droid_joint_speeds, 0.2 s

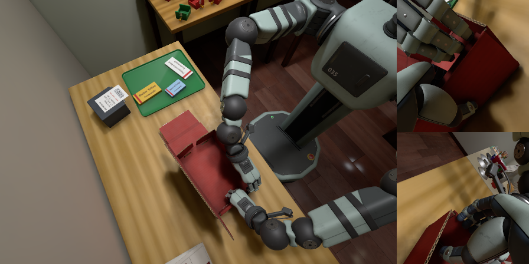R joints 100 14 70 71 30 -32 -101, 541 63 82, 1 15 -99, 3 99 15, 41, tips 13 13 105, 18 67 105, 3 66 106, -10 66 102. L joints 102 15 28 53 -20 -52 -83, 604 98 27, 3 -9 -100, -1 100 -9, 4, tips 12 -32 103, 18 -49 104, 3 -49 104, -11 -50 101. Torso joints 679. Base. Camera 731 77 759, -20 -33 -92, -82 57 -3

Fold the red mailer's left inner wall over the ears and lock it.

[0.00, 0.00, 0.00, 0.00, 0.00, 0.00, 0.00, 0.48, 0.000, 0.000, 0.000, 0.000, 0.000, 0.000, 0.000, 0.000, 0.000, 0.000, 0.000, 0.000, 0.00, 0.00, 0.00, 0.00, 0.00, 0.00, 0.00, 1.00, 0.000, 0.000, 0.000, 0.000, 0.000, 0.000, 0.000, 0.000, 0.000, 0.000, 0.000, 0.000, 0.000, 0.000, 0.000, 0.00]
